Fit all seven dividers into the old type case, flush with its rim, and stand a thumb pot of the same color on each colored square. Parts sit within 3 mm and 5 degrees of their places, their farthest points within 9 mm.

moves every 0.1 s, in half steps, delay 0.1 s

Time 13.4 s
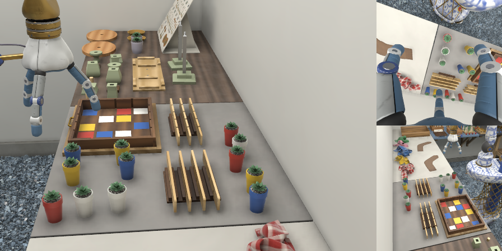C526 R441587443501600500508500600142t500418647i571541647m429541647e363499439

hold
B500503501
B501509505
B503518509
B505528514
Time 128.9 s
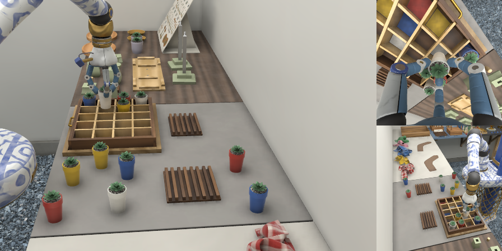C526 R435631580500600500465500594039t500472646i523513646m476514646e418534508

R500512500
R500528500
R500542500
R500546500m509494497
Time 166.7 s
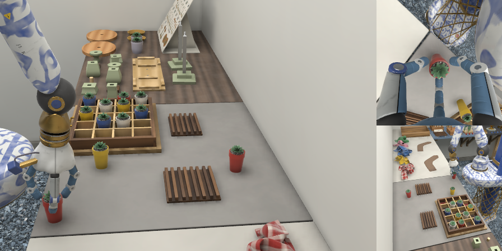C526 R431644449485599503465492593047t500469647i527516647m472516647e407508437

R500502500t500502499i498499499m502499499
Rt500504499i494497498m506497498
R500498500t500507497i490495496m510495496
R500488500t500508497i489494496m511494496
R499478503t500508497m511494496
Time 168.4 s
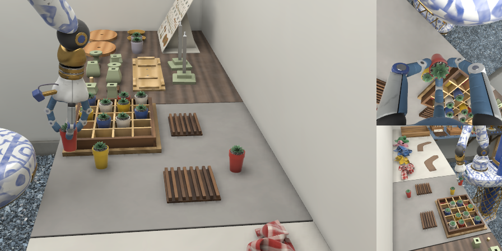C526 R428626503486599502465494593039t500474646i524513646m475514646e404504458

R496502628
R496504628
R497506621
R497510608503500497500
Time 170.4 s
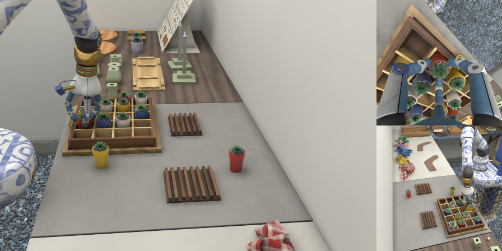C526 R425642549487599503465493593039t500474646i524513646m475514646e424524489

R500502500t500505498i492496497m508496497
Rt500502499i497499499m503498499
R499502498t500499500i501500500m499500500
Rt500499500i501501500m499501500
R500498500t500498500i502501500m499501500
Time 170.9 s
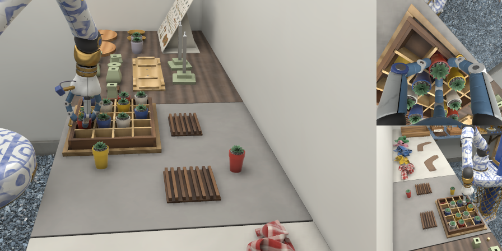C526 R425642549487599503465493593041t500472646i525514646m474515646e424524489

R500488500t500497500i502501500m498501500
R500468500t500497500i503501500m497502500
R506452498t500497500i503502500m498501500
R528448489500502500500m500501500
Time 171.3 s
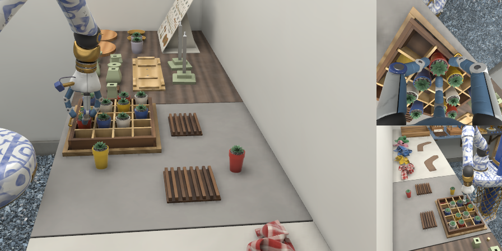C526 R425638549487599503465493593047t500469646i527515646m471516646e423523488

R556456478499504498500t500498500
R587470469500504496500
R607482461502506493500
R618492455502508493500
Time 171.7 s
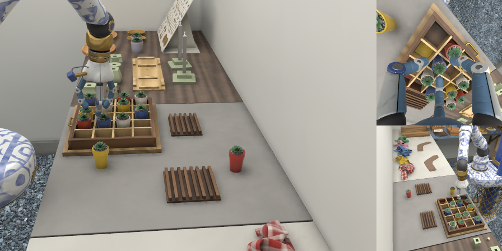C526 R439630545490599504467493594050t500467646i529516646m472517646e423519481

R619498454503508490500
R618500455502508489500
R618500455502510489500
R618500455504510488500e534526472
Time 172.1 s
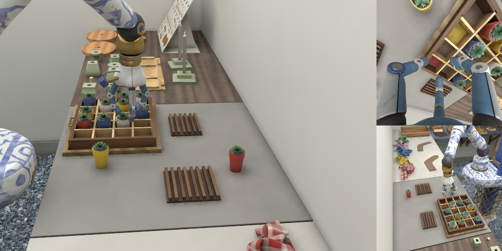C526 R466629535496600506473493596050t500467646i529517646m472517646e429522474

R618500457504510488500
R618500457504510488500
R618500457504510488500
R618502455504510488500
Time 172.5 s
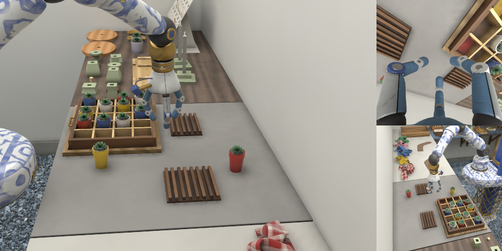C526 R492629526504600509479493598050t500467646i529517646m472517646e437529469

R618502455504510488500
R618502457504508488500
R617504459505508490500
R613508461503508490500
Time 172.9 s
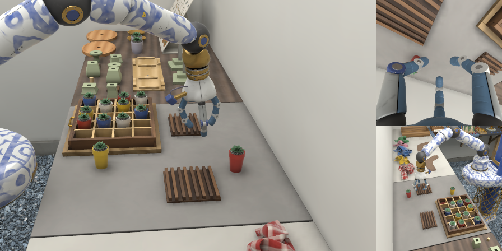C526 R518629517512599511485491598050t500467646i529517646m472517646e445539467

R606510463503506490500
R579516472
R551520482502502495500
R526516494
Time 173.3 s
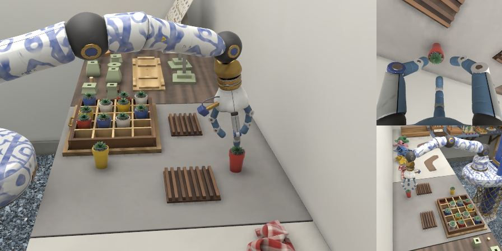C526 R537632510516598512488490599050t500467646i529517646m472517646e453557469

R509510501
hold
hold
hold
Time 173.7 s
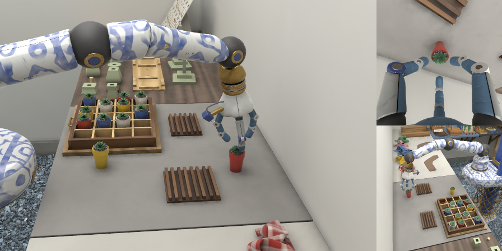C526 R539634509518598513488489599050t500467646i529517646m472517646e454562470

R496508500
R491518499
R493530498
R498538501
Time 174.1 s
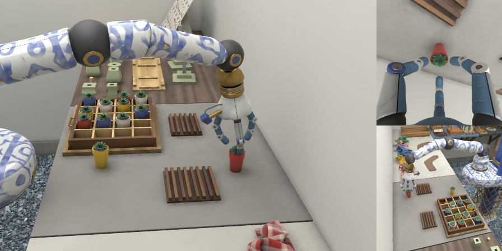C526 R538636509518598513488489599050t500467646i529517646m472517646e454561469

R500536500
R500528500
R499516498
hold
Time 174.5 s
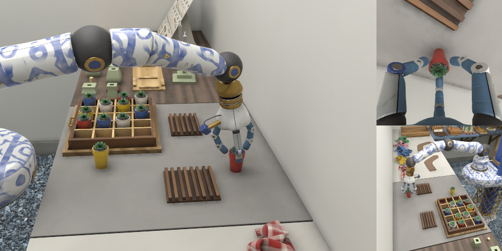C526 R538644509518598513488489599050t500467646i529517646m472517646e455564469

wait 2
R500500500t500502500i498499500m502498500
R500502500t500504500i496498500m504497500
hold
R500502500t500504500i496498500m504498500
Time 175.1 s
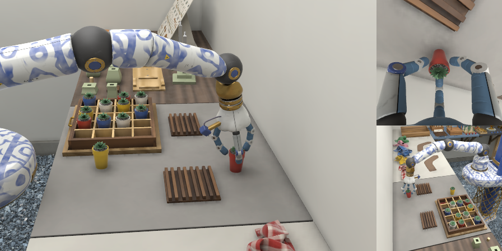C526 R538644509518598513488489599046t500469646i527516646m473516646e455564469

R500500500t500500501i499499500m501499500
R500496500t500503499i495497498m505497498
R500488500t500506497i491495496m509495496
R496478501t500508497i490494496m511494496
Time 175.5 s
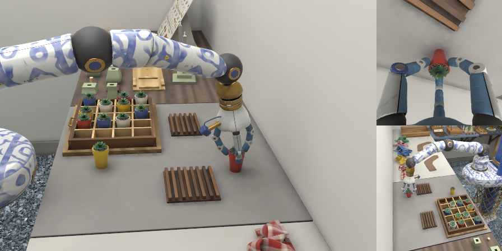C526 R538644509518598513488489599041t500471646i525514646m475514646e455564469

R482456509i491495497
R464436518m509495497
R433436532499498503500
R408448544
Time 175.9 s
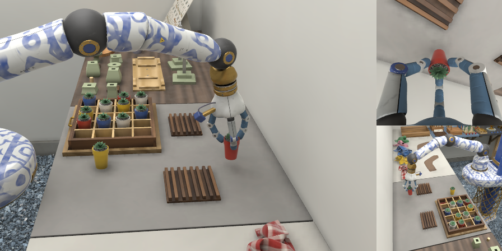C526 R533634512518598513488490599039t500472646i524513646m477514646e452555468

R392466552499496503500
R386480555499494503500e453424501
R385490557
R385496557499496503500
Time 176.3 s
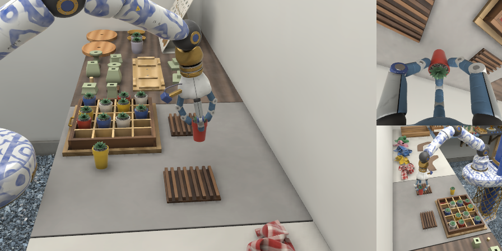C526 R510627523517598512485490598039t500472646i524514646m477514646e442536468

R385500557500494504500
R386502555500494504500
R392504552499496503500
R401506549499496503500
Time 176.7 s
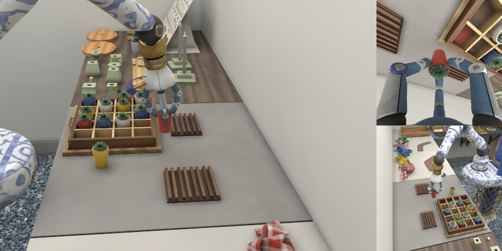C526 R485628534515598512482490598039t500472646i524514646m477514646e432525472

R426510537
R451514523
R475512512
R491508505
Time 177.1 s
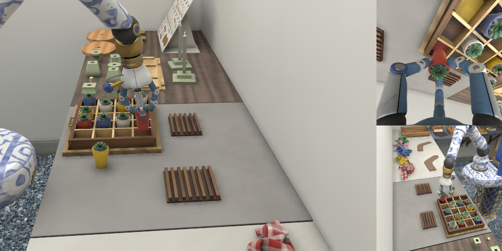C526 R470630541514598512481491598039t500472646i524514646m477514646e426521478

R500504500
hold
hold
R502514499m508494497
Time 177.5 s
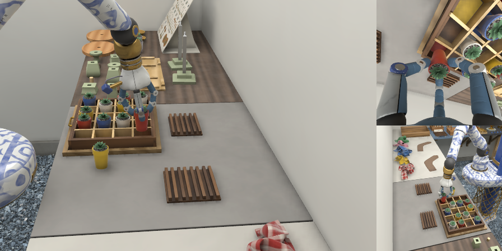C526 R470631541514598512481490598039t500472646i524514646m477514646e426521478

R502528499
R500540500
R500544500
R500536500
